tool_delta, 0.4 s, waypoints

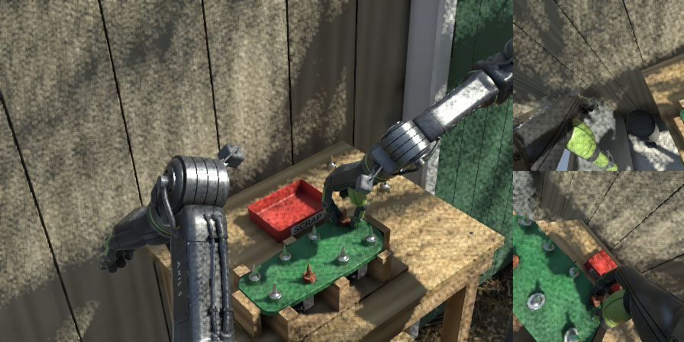R 115 830 979, 1 100 0, -80 1 60, 20, tips 14 28 124, 24 63 125, 6 64 124, -10 43 56, -22 42 50. L -182 660 688, 0 100 0, 85 0 -53, 96, tips 15 12 123, 21 -106 124, 4 -106 125, -13 -107 122, -28 -104 102. Base. Camera 918, -4 59 81, 100 6 0

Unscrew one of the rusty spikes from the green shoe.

R498501498500500592511t500495500i500506500m500506501r500498506l501497507 L500500499500500500500 B499499500
